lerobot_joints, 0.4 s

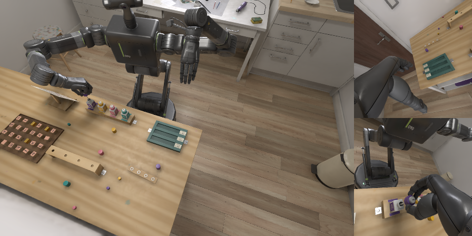R joints 104 48 -82 94 133 -96 -80, 423 -180 154, -1 2 -100, -68 74 2, 18, tips 16 29 124, 24 63 125, 6 61 125, -11 43 56, -22 42 51. L joints 154 79 -90 118 101 -104 40, 349 351 335, 0 0 -100, -100 0 0, 96, tips 15 12 123, 21 -106 124, 4 -106 125, -13 -107 122, -28 -104 102. Torso joints 190. Base. Camera 973 409 901, -54 -7 -84, -17 98 2
{"right_j1.pos": 104.1, "right_j2.pos": 47.7, "right_j3.pos": -82.3, "right_j4.pos": 93.7, "right_j5.pos": 132.5, "right_j6.pos": -96.2, "right_j7.pos": -79.9, "right_grip.pos": 19, "right_thumb_x.pos": 15.6, "right_thumb_y.pos": 29.0, "right_thumb_z.pos": 124.2, "right_index_x.pos": 23.9, "right_index_y.pos": 63.3, "right_index_z.pos": 124.9, "right_middle_x.pos": 5.8, "right_middle_y.pos": 61.4, "right_middle_z.pos": 125.3, "right_ring_x.pos": -10.5, "right_ring_y.pos": 43.3, "right_ring_z.pos": 55.7, "right_little_x.pos": -22.1, "right_little_y.pos": 42.1, "right_little_z.pos": 50.9, "left_j1.pos": 153.7, "left_j2.pos": 79.0, "left_j3.pos": -90.2, "left_j4.pos": 118.1, "left_j5.pos": 101.4, "left_j6.pos": -103.6, "left_j7.pos": 40.5, "left_grip.pos": 100, "left_thumb_x.pos": 15.1, "left_thumb_y.pos": 12.0, "left_thumb_z.pos": 123.1, "left_index_x.pos": 21.1, "left_index_y.pos": -105.7, "left_index_z.pos": 124.2, "left_middle_x.pos": 4.0, "left_middle_y.pos": -106.2, "left_middle_z.pos": 125.3, "left_ring_x.pos": -12.5, "left_ring_y.pos": -106.9, "left_ring_z.pos": 121.5, "left_little_x.pos": -28.1, "left_little_y.pos": -104.4, "left_little_z.pos": 102.2, "t1.pos": 189.9, "forward.pos": 0.0, "left.pos": 0.0, "turn_left.pos": 0.0}

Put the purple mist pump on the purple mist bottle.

{"right_j1.pos": 100.6, "right_j2.pos": 48.6, "right_j3.pos": -84.1, "right_j4.pos": 95.4, "right_j5.pos": 129.7, "right_j6.pos": -92.7, "right_j7.pos": -82.3, "right_grip.pos": 4, "right_thumb_x.pos": 16.8, "right_thumb_y.pos": 48.9, "right_thumb_z.pos": 118.1, "right_index_x.pos": 22.0, "right_index_y.pos": 54.8, "right_index_z.pos": 122.0, "right_middle_x.pos": 5.4, "right_middle_y.pos": 50.9, "right_middle_z.pos": 120.5, "right_ring_x.pos": -10.7, "right_ring_y.pos": 43.7, "right_ring_z.pos": 55.4, "right_little_x.pos": -21.7, "right_little_y.pos": 42.0, "right_little_z.pos": 50.9, "left_j1.pos": 153.8, "left_j2.pos": 79.0, "left_j3.pos": -90.2, "left_j4.pos": 118.1, "left_j5.pos": 101.4, "left_j6.pos": -103.6, "left_j7.pos": 40.5, "left_grip.pos": 100, "left_thumb_x.pos": 15.1, "left_thumb_y.pos": 12.0, "left_thumb_z.pos": 123.1, "left_index_x.pos": 21.1, "left_index_y.pos": -105.7, "left_index_z.pos": 124.2, "left_middle_x.pos": 4.0, "left_middle_y.pos": -106.2, "left_middle_z.pos": 125.3, "left_ring_x.pos": -12.5, "left_ring_y.pos": -106.9, "left_ring_z.pos": 121.5, "left_little_x.pos": -28.1, "left_little_y.pos": -104.4, "left_little_z.pos": 102.2, "t1.pos": 189.8, "forward.pos": 0.0, "left.pos": 0.3, "turn_left.pos": 0.0}
